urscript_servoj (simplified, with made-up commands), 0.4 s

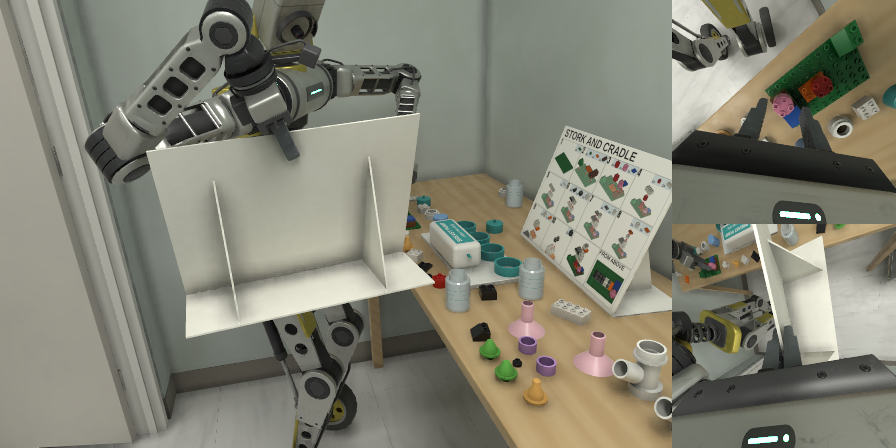R joints 106 111 -70 108 -54 115 -16, 219 -441 391, 12 45 -88, 50 -79 -34, 3. L joints 84 51 -119 131 -110 72 -122, 256 195 74, -12 6 -99, 44 90 0, 46. Torso joints 454. Base. Camera 521 -1142 552, -30 88 -36, 95 29 -9
right: servoj([1.8575, 1.9449, -1.2283, 1.8923, -0.9407, 2.0112, -0.2732])
right: rq_move(249)
left: servoj([1.4659, 0.8957, -2.0838, 2.2939, -1.9131, 1.2576, -2.1325])
left: rq_move(149)
set_torso([0.454])
set_base([0.000, 0.000, 0.0000])

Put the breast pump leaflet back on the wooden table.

right: servoj([1.8573, 1.9440, -1.2271, 1.8900, -0.9377, 2.0129, -0.2716])
right: rq_move(254)
left: servoj([1.5878, 0.9454, -2.0147, 2.3843, -1.7623, 1.3487, -2.1454])
set_base([0.000, 0.000, 0.0001])
